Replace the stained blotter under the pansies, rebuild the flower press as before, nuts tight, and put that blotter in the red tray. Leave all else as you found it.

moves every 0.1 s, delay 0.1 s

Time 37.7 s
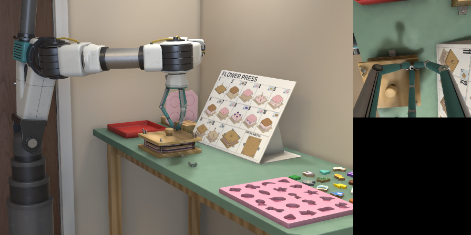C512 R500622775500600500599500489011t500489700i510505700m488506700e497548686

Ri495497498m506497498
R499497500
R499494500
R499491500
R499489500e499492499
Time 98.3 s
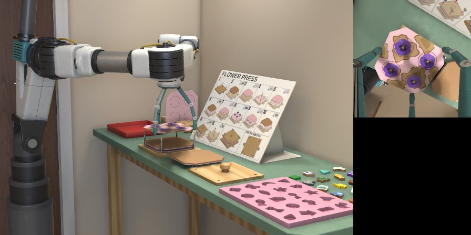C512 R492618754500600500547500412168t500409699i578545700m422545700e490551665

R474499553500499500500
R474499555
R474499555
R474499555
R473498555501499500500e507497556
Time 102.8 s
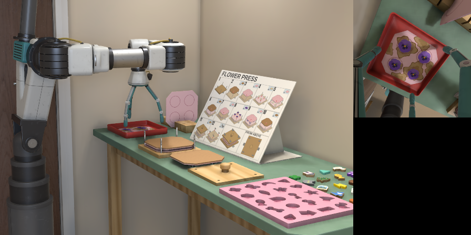C512 R462625826500600500549500413168t500409699i579545700m422545700e493553742

R512435508t500512500i490495500m510494500
R519437512t500512500i490495500m510494500
R528443517t500512500i491494500m510494500
R540457523t500512500i491494500m510494500
R549472528500501500500t500512500i490494500m510494500
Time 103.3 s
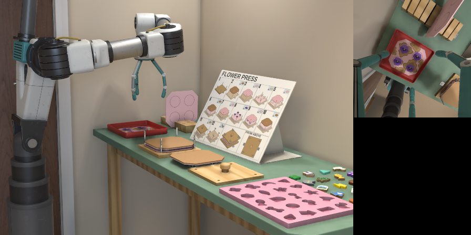C512 R469599830500600500549500413128t500431699i562536700m439535700e491539745

R555487532t500512500i490495500m510494500
R558496533t500512500i490494500m510494500
R559500533500501499500t500512500i490494500m510494500
R556501532t500512500i490494500m510494500
R546501526t500512500i490494500m510494500
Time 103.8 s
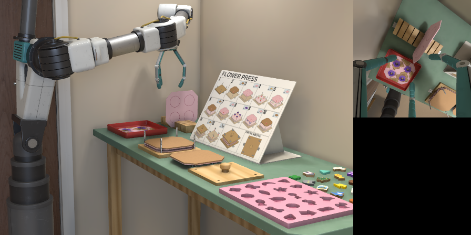C512 R492592843499600500548500412089t500451699i546526700m455526699e484536755

R534500520t500512500i490494500m510494500
R519499511t500512500i489494500m510494500
R508499505t500512500i489494500m511494500
Rt500511500i489494500m511494500
Rt500505500i490494500m510495500
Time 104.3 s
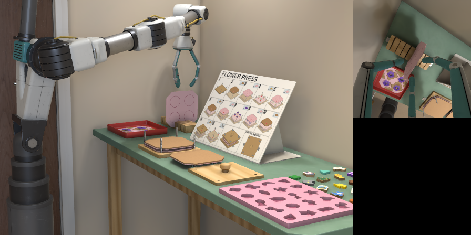C512 R507592850499600500547500412046t500474700i527516700m474515700e476535768

Rt500503500i495497500m505497500
Ri498499499
Rt500507499i494496498m506496498
Rt500501500i498499500m501499500
R498499499t500499500
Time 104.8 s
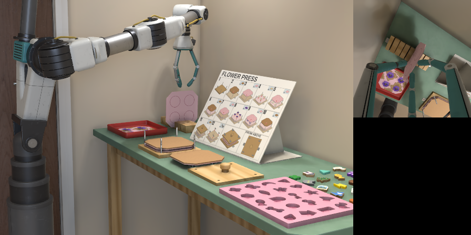C512 R507593850500600500547500412029t500480699i519511699m482510699e476535767

Ri502501501
Rm499501500
hold
hold
R498501493
R497503487500501500500t500502500i498499500m502499500
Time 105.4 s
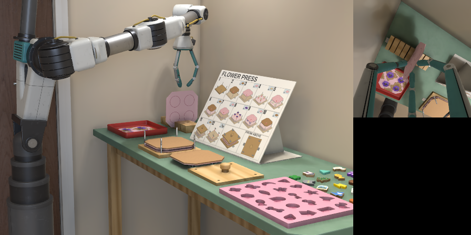C512 R507593850500600500547500412029t500479699i518510699m482511699e476535767

R497508487t500505500i496498500m504498500
R497513492m504498500
R498516498t500504499i495497499m505497499
R498517500t500501500i499499500m501499500
R498515500
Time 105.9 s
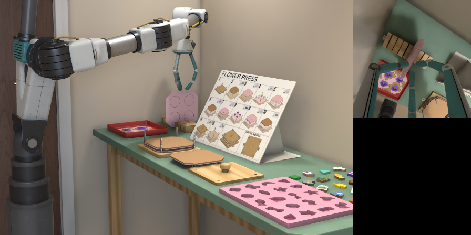C512 R506596847500600500547500411019t500484699i514508699m486508699e481538761

R498512500t500499501
R498508500
hold
hold
R499499500t500503500i498499500m502499500
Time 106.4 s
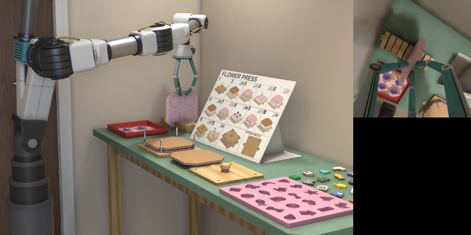C512 R506602847500600500546500411019t500484700i514508699m486508699e482540761

Rt500506500i496498500m504498500
Rt500506500i496498500
Rt500506500i496498500m504498500
Rt500506500i496498500m504498500
Rt500506500i496498500m504498500
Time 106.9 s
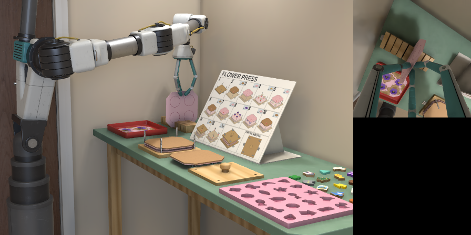C512 R506602847500600500546500411007t500491700i509505699m491505699e482540761

Rt500500499i496497500m504497500
Ri501500500m504497500
Rt500500499m504497500
Rt500506499i495497498m503497498
Rt500511497i488493495m509494495
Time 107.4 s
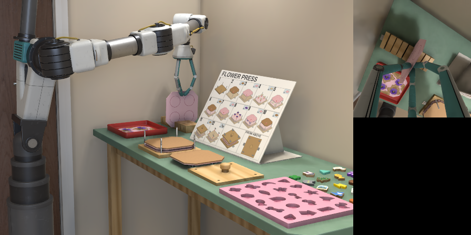C512 R506602847500600500546500411003t500491700i508505700m495504700e482540761

Rt500515494i482489492m515490492
Rt500515494m516489492
hold
Rm516489492
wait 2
R498491500
R498483500
R498477500
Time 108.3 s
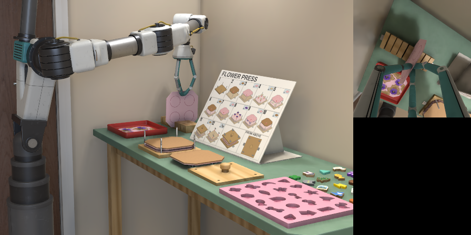C512 R506602847500600500546500411000t500494699i505504699m496504699e482540761

R498478500
R498485500
R498492500
hold
hold
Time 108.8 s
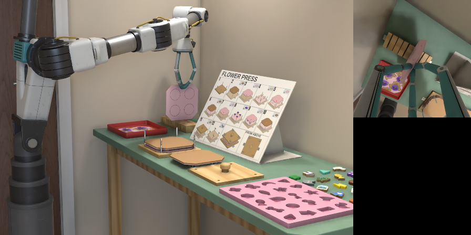C512 R506594847500600500547500411000t500494699i505504699m496504699e480536762

hold
R498490500
R497483498
R491479492501500500500
R483483483502500501500
R473490471503500502500
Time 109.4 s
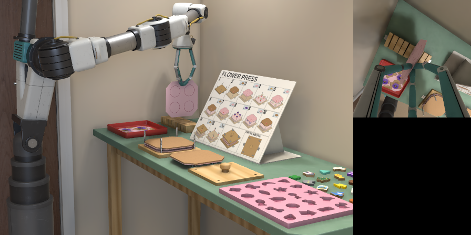C512 R505589845500600501546501411000t500494699i505504699m496504699e482534759

R465495462504500502500
R458498456504500503500
R456499454505500503500
R457499453505500504500e521508446
R459500453506500504500
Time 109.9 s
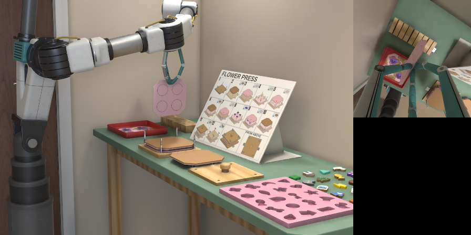C512 R492588831498600506546507412000t500494699i505504699m496504699e492536740

R464501449507500506500
R470503446509500507500
R481504441512499508500
R491505438514499509500
R501506437516500509500
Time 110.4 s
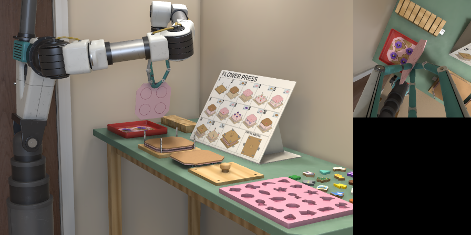C512 R477589811491598519546521414000t500494699i505504699m496504699e499542713

R510508438516500510500
R517510439517500510500
R522510440518499511500
R524511441518500511500e458526405
R525510442518500511500
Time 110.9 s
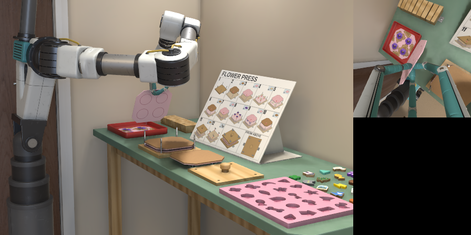C512 R482592783476586545541551424000t500494699i505504699m496504699e489559663

R524511442518500510500
R524511443519500510500
R524512442519500510500
R524511442519500510500
R524511443519500510500
